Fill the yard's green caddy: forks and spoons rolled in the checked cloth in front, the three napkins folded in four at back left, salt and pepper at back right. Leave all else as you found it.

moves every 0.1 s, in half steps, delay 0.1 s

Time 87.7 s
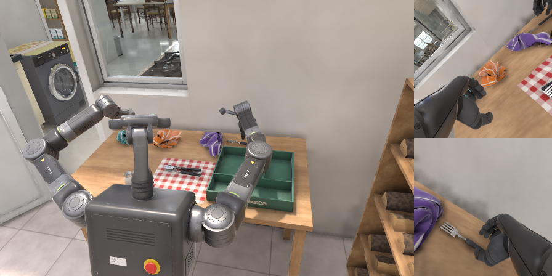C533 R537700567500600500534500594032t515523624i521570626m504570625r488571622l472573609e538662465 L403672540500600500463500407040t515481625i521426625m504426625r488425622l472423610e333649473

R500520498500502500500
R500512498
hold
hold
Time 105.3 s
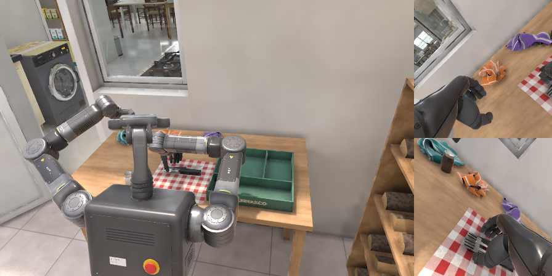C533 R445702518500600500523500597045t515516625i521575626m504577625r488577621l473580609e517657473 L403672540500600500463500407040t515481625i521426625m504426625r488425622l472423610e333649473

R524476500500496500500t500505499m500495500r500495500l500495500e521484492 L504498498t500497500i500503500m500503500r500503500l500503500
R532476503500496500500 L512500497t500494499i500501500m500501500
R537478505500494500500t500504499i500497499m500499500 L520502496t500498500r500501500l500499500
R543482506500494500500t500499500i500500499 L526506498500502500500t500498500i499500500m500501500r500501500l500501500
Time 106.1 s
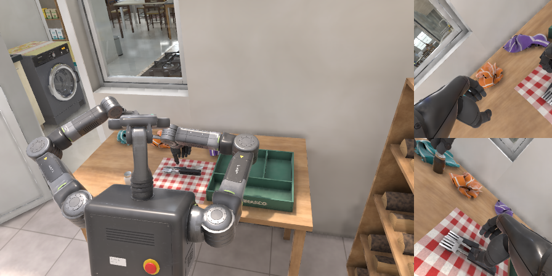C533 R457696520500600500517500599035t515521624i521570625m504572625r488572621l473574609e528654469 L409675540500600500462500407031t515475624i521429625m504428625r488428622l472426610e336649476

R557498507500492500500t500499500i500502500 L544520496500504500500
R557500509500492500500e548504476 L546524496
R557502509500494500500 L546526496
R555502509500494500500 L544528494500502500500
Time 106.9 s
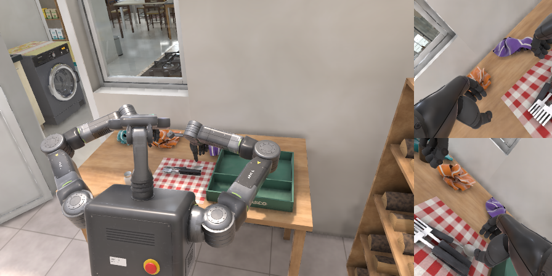C533 R479697524500600500508500600034t515522624i521572625m504571625r488572621l473574609e547658459 L426687540500600500459500409034t515478624i521429626m504429625r488428622l472426610e346651483

R537520505500494500500 L534540495500502500500
R528522504 L530540495500502500500
R522522502500496500500 L526540494
R512522501 L524538494500504500500
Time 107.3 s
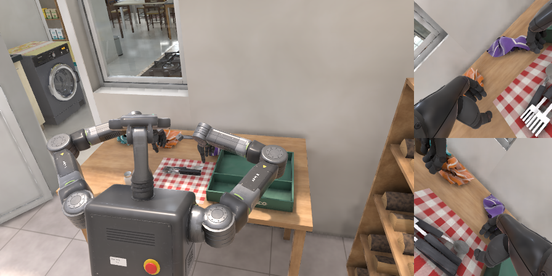C533 R485701525500600500505500600034t515522624i521572625m504571625r488572621l473574609e550660457 L432694539500600500458500409034t515478624i521429626m504429625r488428622l472426610e348653486

R508518499 L520536494
R502510498500498500500 L516532497
L512528497
L510524495500502500500e508506505
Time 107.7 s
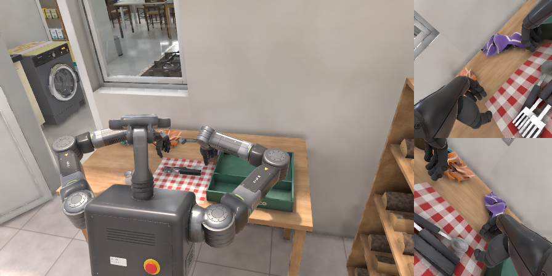C533 R487705526500600500503500600034t515522624i521572625m504571625r488572621l473574609e552663456 L436702539500600500456500410034t515478624i521429626m504429625r488428622l472426610e351657488

R500496498 L508518495
hold
hold
hold
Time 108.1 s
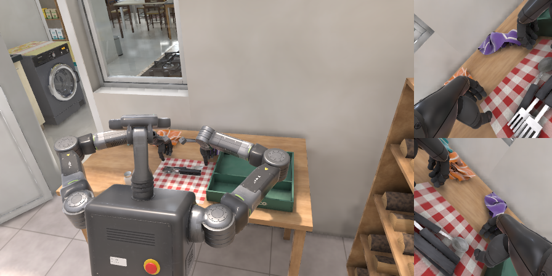C533 R487705526500600500502500600034t515522624i521572625m504571625r488572621l473574609e552663456 L437705538500600500455500411034t515478624i521429626m504429625r488428622l472426610e352657488

R500502498 L500502498
R500506496 L500506496
R500510496 L499510494
R499512494e500502500 L499510494
R499512494 L499512494
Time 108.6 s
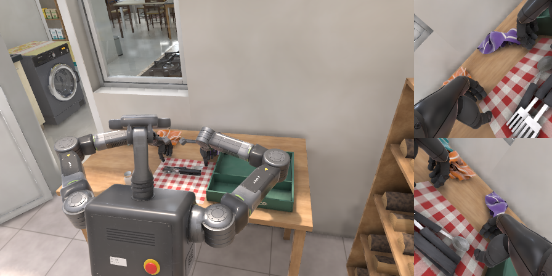C533 R487706526500600500502500600034t515522624i521572625m504571625r488572621l473574609e552664456 L437707538500600500455500411034t515478624i521429626m504429625r488428622l472426610e351658488

R499512494 L499512494
R500510496 L499512494
R500508496 L502508496
R500504496
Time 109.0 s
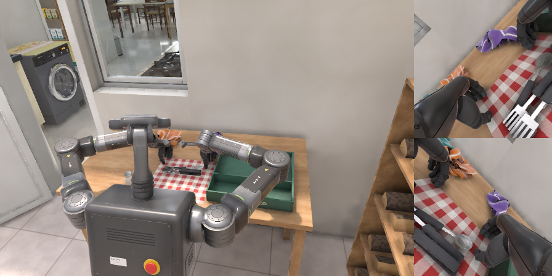C533 R487709525500600500502500600034t515522624i521572625m504571625r488572621l473574609e552664456 L437709537500600500455500411034t515478624i521429626m504429625r488428622l472426610e351659488

hold
hold
Rt500502500i500499500r500496500l500495500 L500502498
Rt500503500m500499500r500495500l500494500
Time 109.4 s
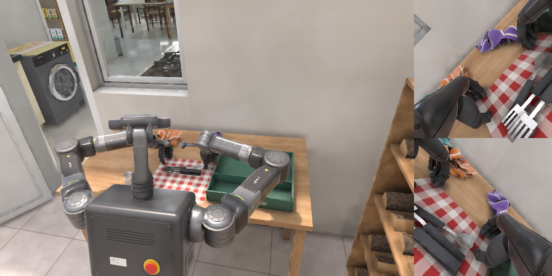C533 R487709525500600500502500600034t515522624i521572625m504571625r488572621l473574609e552665456 L437709537500600500455500411034t515478624i521429625m504429625r488428622l472426610e351660488

Rt501509499i500496500m500498500r500495500 L500502496t500499500i500501500r500504500l501504500
R502500496t501518496i500491498m500495499 L499502494t500491498i500505499m500502499r500506500l501507500
R501500494t502526492i500485497m500492498r500498500l500498500 Lt501481496i500510498m500505499
R501500492t502522492i500486496m500492498r500497500l500497500 L497502492t502473491i500515496m500508498r500503500
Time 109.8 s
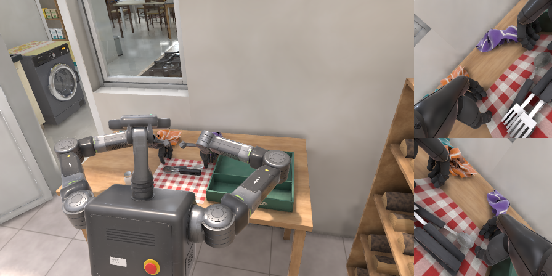C533 R487709525500600500502500600022t516531623i521568625m504569625r488567621l472569609e553665456 L437709537500600500455500411031t515476624i521430625m504429625r488431622l473429610e351660488

R499498492t501508497i500493498r500495500l500495500 Lt502478492i499513496m500507498r500503500l500502500
R499496492t498482507i500506503m500501502r500499500l500499500 L495498492t499512504i500495502m500499501r500502500
R499496492t499488505i500504502r500497500l500497500 L497498492t498515507i500496503m500501502r500503500l500503500
Rt500503500i500497500m500499500r500497500 L497498492
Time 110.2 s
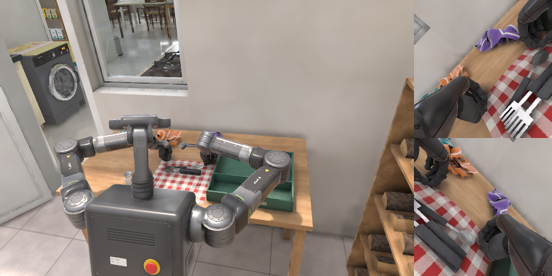C533 R487710523500600500502500600007t516540621i521560624m504562624r488563621l472565609e553665455 L436710536500600500455500411008t516460621i521439624m504436624r488436622l473434610e350660487

R499500494t501514496i500492498m500496499r500496500l500496500 L498500494t500501502i500501501m500503501r500504500l500504500
R501500494t499497502i500499501m500497500r500498500l500498500 L498502494i500503500m500504500
R501498492t499493504i500501502m500498501r500497500l500497500 L497502492t501491497i500504499m500502499r500504500l500504500
R499498492i500500502m500498502 L497502492t502480493i500510497m500505498r500504500l500504500
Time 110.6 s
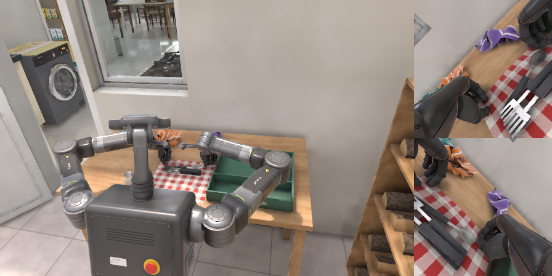C533 R487710522500600500502500600002t515542622i521557624m504560624r488559621l472561609e554665455 L436709535500600500455500411011t515466624i521440625m504439625r488440622l473438610e349660487

R499500492t500500502i500497501m500496501r500496500l500495500 L498502494t503473488i500513495m500507497r500504500
Rt500503500i500495500m500495500r500496500l500495500 L498500494t502480491
R501502494t500505500i500494500m500494500r500495500l500495500 L498500494l500501500
Rt500506500i500494500m500494500r500495500l500495500 Li499512496r500501500l500501500
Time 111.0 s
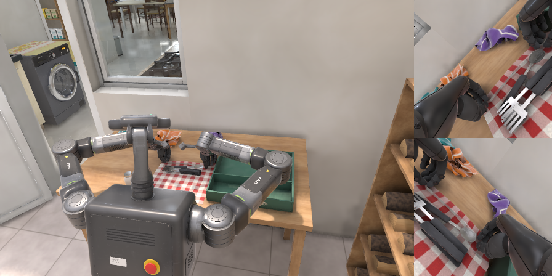C533 R487709522500600500502500600002t515539625i521556626m504557626r488556621l472557609e554665454 L436710534500600500455500411000t516455621i522442624m504445623r488444622l473441610e349660487

Ri500494499m500495500r500495500l500495500 Lr500501500l500502500
Rt500505500i500493498m500494500r500495500l501495500 Lt502483492i498513495
Rt500506498m500497499r500496500 Lm500503499r500501500
R500502498t502517493i499489496m501495497 Li499514495r500501500
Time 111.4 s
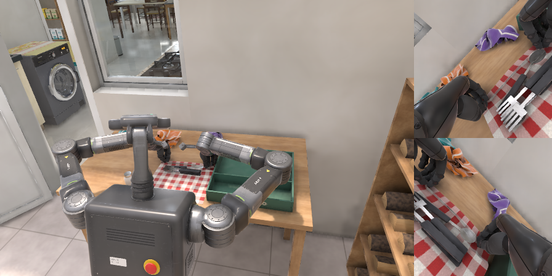C533 R487709521500600500502500600000t515542626i521551626m504550626r488549622l472550609e554665454 L436709534500600500455500411000t515453620i521442625m504444623r488445622l472443610e349660487

Rt504530487i497482492m501491495 Ll500501500
Rt504532486i497482492m501489495 Lr500501500
Lt503483492m501504499
Rm501492496 Lr500501500
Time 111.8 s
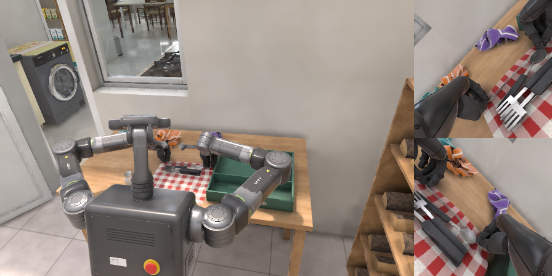C533 R487709521500600500502500600000t513549623i523548625m504548625r488547622l473549609e554665454 L436709534500600500455500411000t515453620i522442625m504444623r488446622l472444610e349660487

hold
Rm501491496 Li498515494m500505498l500501500
hold
hold
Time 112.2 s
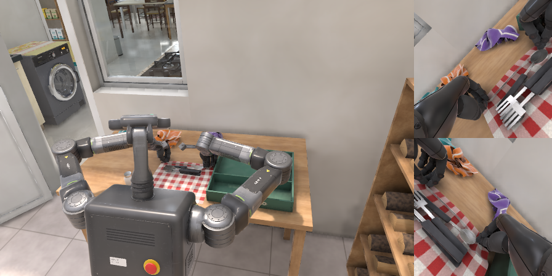C533 R487709521500600500502500600000t513550624i523548625m503548625r488547622l473549609e554665454 L436709534500600500455500411000t515453621i522442625m504444624r488447622l472445610e349660487

R502498498 L500498498
R502494498 L500494496
R502488498 L500490496
R500482498 L499484494
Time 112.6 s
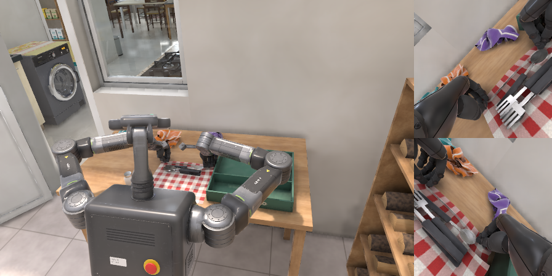C533 R487709521500600500502500600000t513550623i523548625m502547625r488547622l473549609e554665454 L436709534500600500455500411000t515453621i522442625m504444624r488447622l472445610e349660487

R498478498 L499478494r500501500
R498478498 L499476494
R500480498 L500478496
R502482498 L500482496
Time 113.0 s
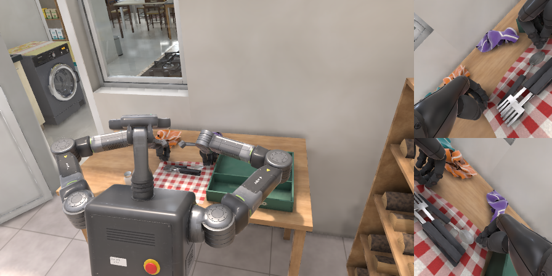C533 R487706521500600500502500600000t513550623i523548625m502547625r488547622l473549609e554663454 L435706533500600500455500411000t515453621i522442625m504444624r488447622l472445610e348659486

R502484498t502496501i499501500m502503500r500504500l500502500 L500484496
R500484498t502493501i498502500l500504500 L500486496
Rt502494501 L502490498
Rt501498500i499498500m500501500 L502494498
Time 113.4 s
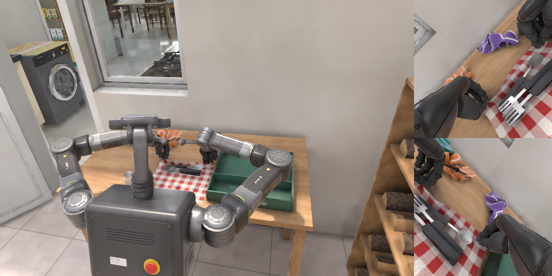C533 R487703521500600500502500600000t513548623i522552626m504550625r488550621l473552609e554662454 L435703533500600500455500411000t515453621i522442625m504444624r488448622l472445610e348657486

Rt501501499i500496499m499500500
Rt501497500i500498500m499501501
Ri500499500
Rt500496500i500499500
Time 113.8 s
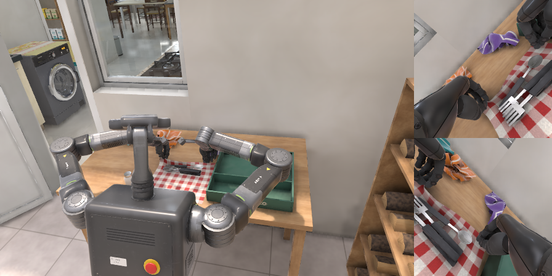C533 R487703521500600500502500600000t513548623i522552626m503550625r488551622l473553609e554662454 L435703533500600500455500411000t515453621i522442625m504444624r488448622l472445610e348657486

Rm500502500
hold
Rt500499500m499502501
hold
Ri501500500m499502501
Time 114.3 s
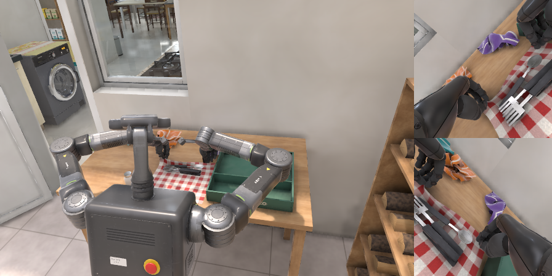C533 R487703521500600500502500600000t513546622i522551626m502550626r488551622l473553609e554662454 L435703533500600500455500411000t515453621i522442625m504444623r488448622l472445610e348657486

hold
Rt500498500
Rt500499500
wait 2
Rt501499500
hold
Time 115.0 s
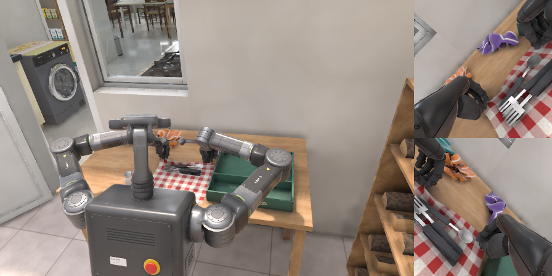C533 R487703521500600500502500600000t513545621i523551626m502551626r488551622l473553609e554662454 L435703533500600500455500411000t515453621i522442625m504444623r488448622l472445610e348657486

hold
Rt501500500
Ri499500500m501499500
hold
Ri499499500
hold
Rm500499499
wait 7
Rm501499499
hold
hold
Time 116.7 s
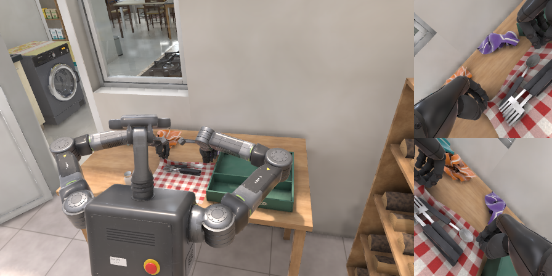C533 R487703521500600500502500600000t513544622i522550626m503551625r488551622l473553609e554662454 L435703533500600500455500411000t515453621i522442625m504444624r488448622l472445610e348657486

hold
hold
hold
Ri501501500
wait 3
R500494496m500498500 L498496496
R501492494 L498492494
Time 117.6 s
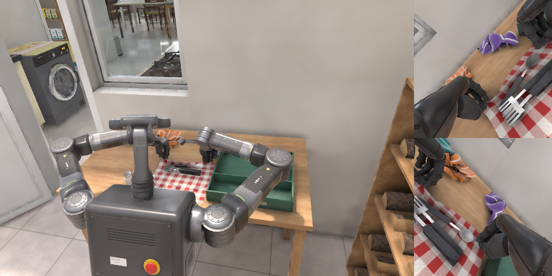C533 R487703521500600500502500600000t513544622i523549625m503551625r488551622l473553609e554662454 L435703533500600500455500411000t515453621i522442625m504444624r488448622l472445610e348657486

R501490492t500501500 L495490492
R501490490 L497488490e496490496
R499490486t500501500 L495490488
R499490484 L495490486
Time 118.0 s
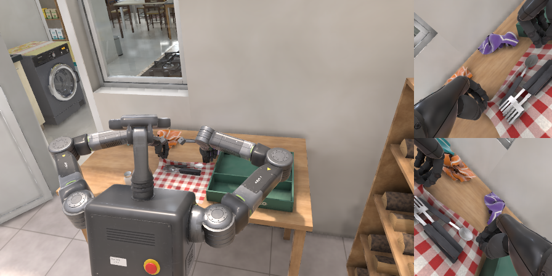C533 R487701520500600500502500600000t513544622i523549625m503550626r488551622l473553609e554661454 L435701531500600500455500411000t515453621i522442625m504444624r488448622l472445610e348656486

R498490482e504490496 L495490484
R498490482 L495490482
R498492480 L495492482
R498494478 L494492480
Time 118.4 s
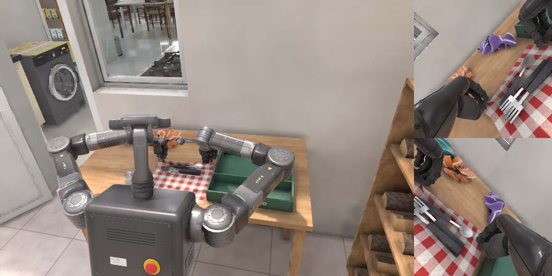C533 R486700517500600500502500600000t513544622i523549625m503550626r488551622l473553609e555659453 L434700529500600500455500411000t515453621i522442625m504444624r488448622l472445610e346655485

R498494480 L494494480
R496496478 L494494478
R496496478t500500499 L494496478
R496498478 L494496480
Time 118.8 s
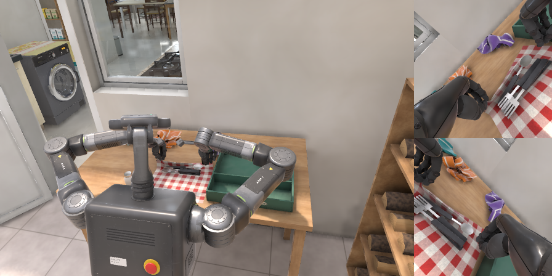C533 R486699512500600500502500600000t513544622i523549625m503550626r488551622l473553609e556659452 L432699525500600500455500411000t515453621i522442625m504444624r488448622l472445610e344655483

R496498482 L496498482
R496498482 L496498482
R497498484 L497498484
R499498484 L497498484
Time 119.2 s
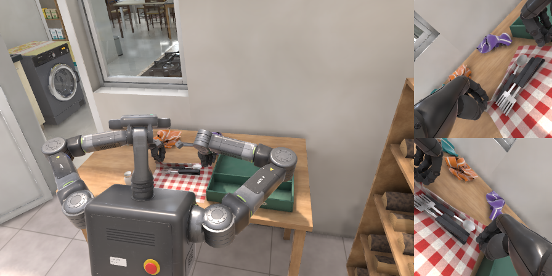C533 R485699509500600500502500600000t513543621i523549625m503550626r488551622l473553609e557659451 L432699521500600500455500411000t515453621i522442625m504444624r488448622l472445610e343655482

R499498486 L497498488
R499498488 L499498490
L499498494
hold
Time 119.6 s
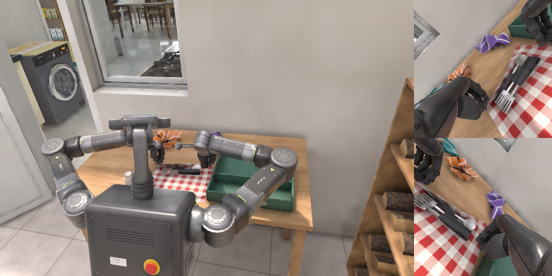C533 R485699507500600500502500600000t513543621i523549625m503550626r488551622l473553609e557659451 L431699520500600500455500411000t515453621i522442625m504444624r488448622l472445610e342655482

hold
hold
hold
hold
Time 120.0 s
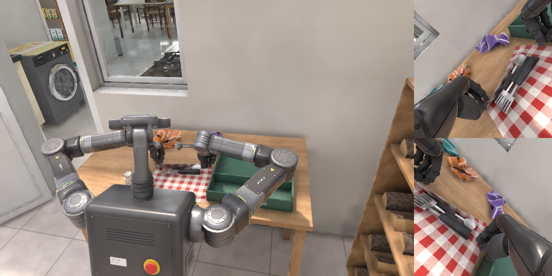C533 R485699507500600500502500600000t513543621i523549625m503550626r488551622l473553609e557659451 L431700520500600500455500411000t515453621i522442625m504444624r488448622l472445610e342655482

hold
hold
hold
hold
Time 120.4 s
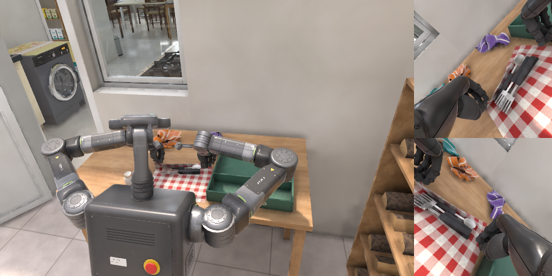C533 R485699507500600500502500600000t513543621i523549625m503550626r488551622l473553609e557659451 L431700520500600500455500411000t515453621i522442625m504444624r488448622l472445610e342655482

R501490532t500499500i501505501m500501499r500502500l499501500
R503480564t500490502i501513503m500506500r500508501l498509501
R505474586t500478502i502522503m499515501r499520501l500515501e470490527
R505476580t501475501i502524502m500523501r500521500l501517500e470488525
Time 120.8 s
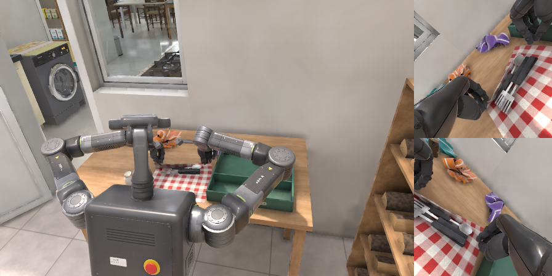C533 R485697515500600499502501600000t513538622i523553626m503553625r488556622l471558610e555659453 L431699520500600500455500411000t515453621i522442625m504444624r488448622l472445610e342655482

R504482552t501483501i501519500m501517500l501512500
R502490522t501493500i499511498m501510499l501508499
Ri498505498l500506499
Ri498501498r500501500
